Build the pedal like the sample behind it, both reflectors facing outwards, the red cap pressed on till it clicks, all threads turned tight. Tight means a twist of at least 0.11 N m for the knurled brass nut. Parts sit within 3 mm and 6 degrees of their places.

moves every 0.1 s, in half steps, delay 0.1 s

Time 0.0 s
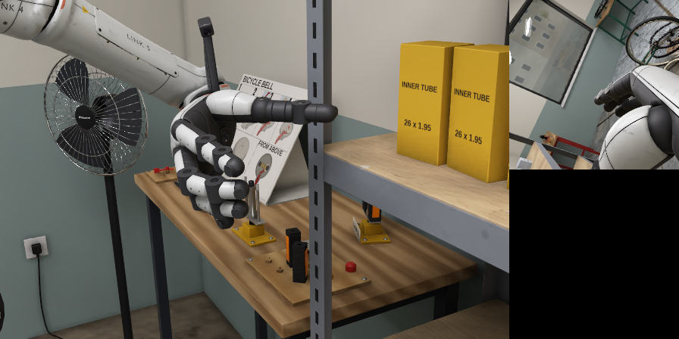C517 R506540398575500434435519426136t521485675i530648677m506649678r482650673l460647646e415495398

hold
Ri499500500m500497500
Ri497500500m500473498r500485502l500497502
Ri494500500m501438479r501441491l502469509
Ri493500499m502424446r502416458l509424494
Rm503445439r503430424l510414454
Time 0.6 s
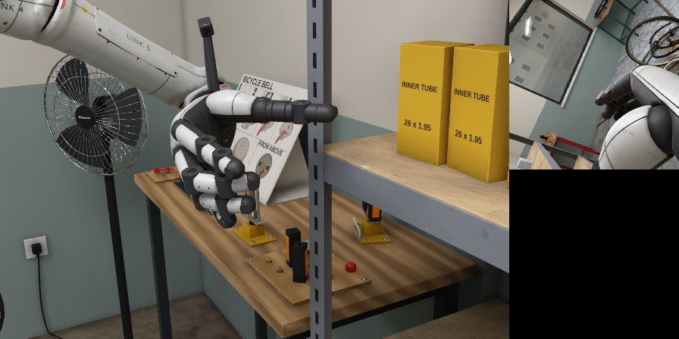C517 R506540398575500434435519426126t521485675i527648677m506617674r482626674l461638650e415495398

Rm502477457r502469435l506446436
Rm501495484r501494471l501486452
Rm500499491r501500497l500501478
Ri500501500m500500494r501500496l501502491
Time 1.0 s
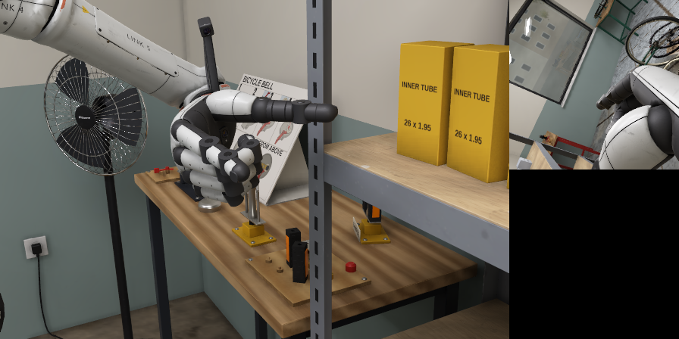C517 R506540398575500434435519426097t521484675i522643678m509562612r485557598l469554594e415495398

R494500499501498502500t500506501i500496500m500500495l501501495
R484498496503498505500t500511501i500490500
R469500499504494509500t500513501i500488500
R458504504507488516500t500513500i500489499
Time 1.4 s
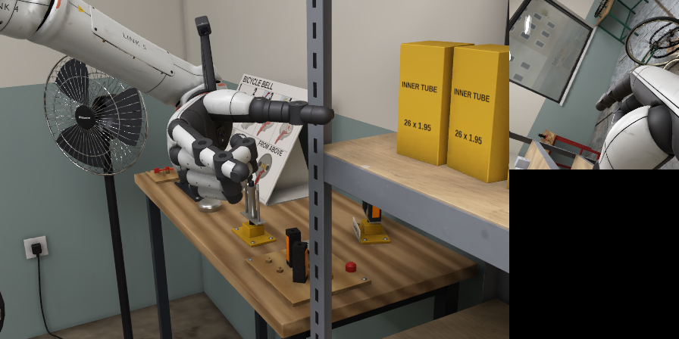C517 R504540398576502435436519426088t522491676i522638678m509562606r486557595l470556585e414495397

R457512517507486522500t499512500i499488500
R462518530507484524500t499512500i499488500
R473524547504482528500t500513500i500487500
R480526557503484530500t500512500i500488500
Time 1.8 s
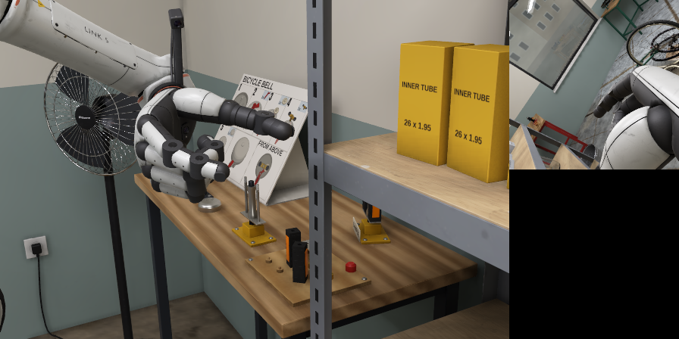C517 R496544402581517444442513420064t521507677i521622678m509562606r486557594l470556585e407494389

R491528564503486531500t500511500i500488500
R497530567503488531500t500510500i500488500
R501532572503490531500t500510500i500488500
R505532573504492534500t500510500i500495500
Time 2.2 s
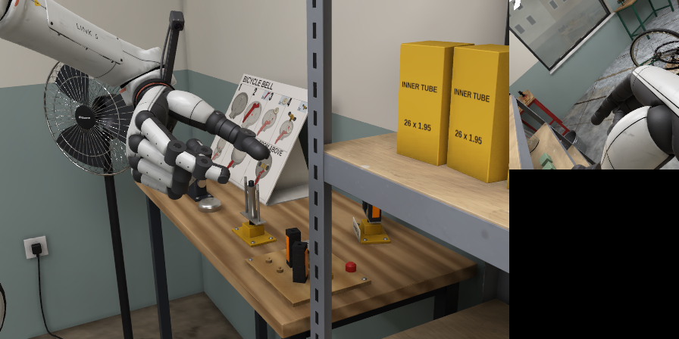C517 R492552418580539454449501414039t521523677i522604678m509562605r486557594l470556585e410495395

R511532576504492534500t501510500i500495500
R513532577506492534500t500502499i500495499r500500499
R517532578509494533500t501512498i502482497m500500497r500501496l500500497
R519532578511494533500t500503500i500499500m500500501r499500500l501500500
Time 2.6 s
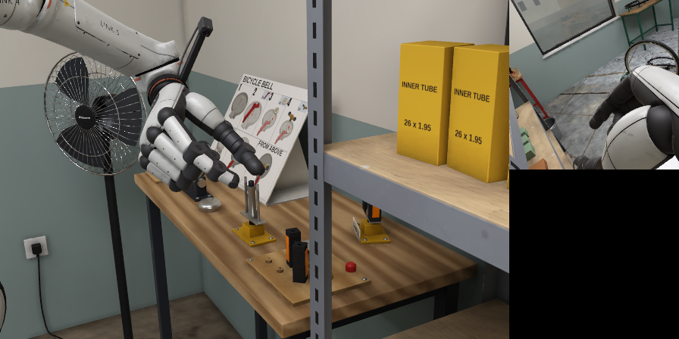C517 R493559433571557458454493412027t521532676i522599678m509562605r486557594l470556585e415496404

R523534577513492534500t500508499i500495499m500500499r500500499l500500499
R525534578513492532500t499497501i498509501m500500502r500500502l500500502
R529534579515494530500i499505501
R532534575518494529500
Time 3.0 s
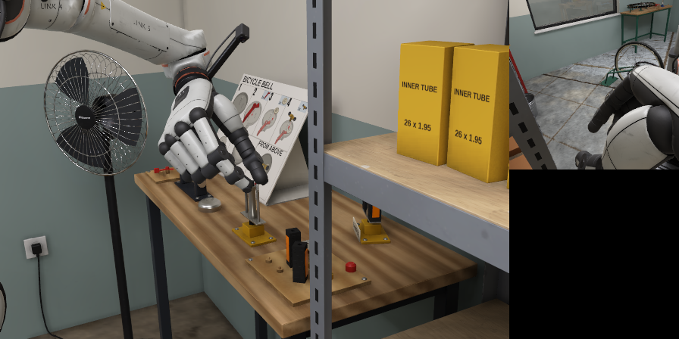C517 R497568451555576466459489409017t521538676i522592677m509562605r486557593l470556584e423500418

R536534572520492529500
R540534573520490529500
R544532566521492525500
R546530556522494522500
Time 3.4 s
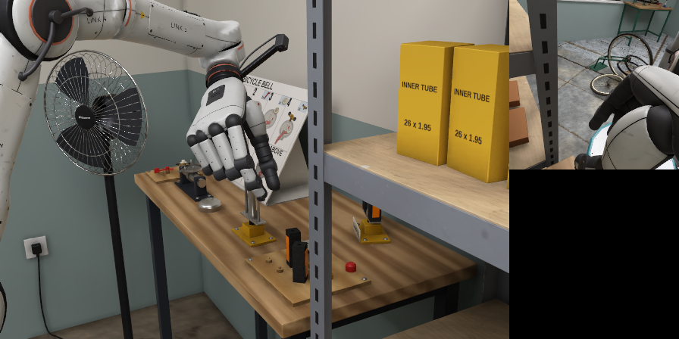C517 R503577469537590478465491407023t521535676i522598678m509562606r486557594l469556585e432507429

R541522543519494515500
R531512526514496510500
R518504512509496504500
R509502504
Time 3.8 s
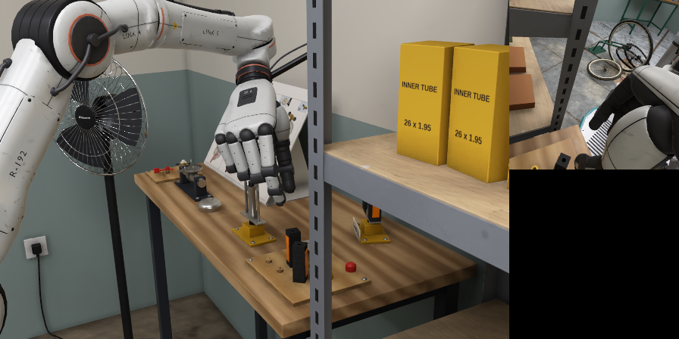C517 R511582479525596490468498405023t521535676i522598678m509562606r486557594l469556585e440514436

hold
hold
hold
hold
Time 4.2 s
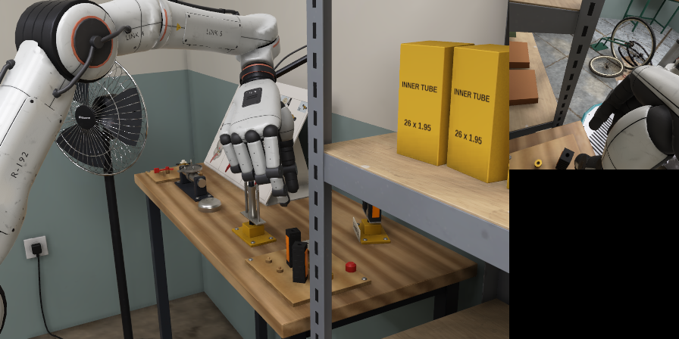C517 R512583480525597492469500405023t521535676i522598678m509562606r486557594l469556585e441514436

hold
R499496496
hold
hold
hold
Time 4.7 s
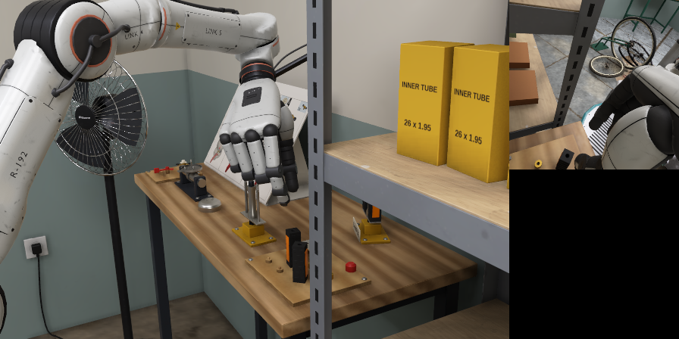C517 R512582480525596492469500405023t521535676i522598678m509562606r486557594l469556585e440514435

R503508497500502500500
R507518497
R513532499501504502500
R516544500
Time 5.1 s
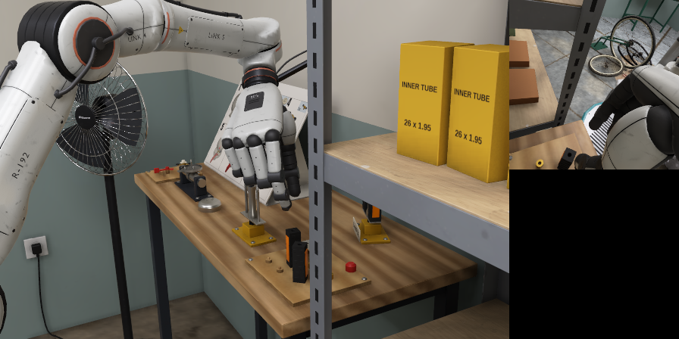C517 R513585480525597492468500405023t521535676i522598678m509562606r486557594l469556585e441515436

R518554500502504500500
R515550499502506500500
R511536498
R504522499502502500500
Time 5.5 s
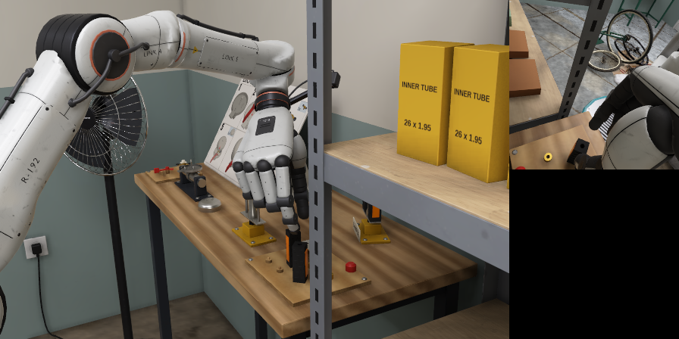C517 R517597480523597491464500407023t521535676i522598678m509562606r486557594l469556585e445519439

R500508498
hold
hold
hold
hold
